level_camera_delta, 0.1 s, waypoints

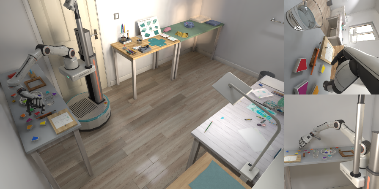R -887 1098 1096, 14 74 -65, 98 -2 19, 49, tips 21 18 176, 21 114 178, 9 62 105, -14 57 94, -30 55 85. Base. Camera 1196, 0 64 77, 100 0 0

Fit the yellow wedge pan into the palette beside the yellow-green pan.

R537514463488489497499t500500500i500500500m500500500r500500500l501500499 B500500500
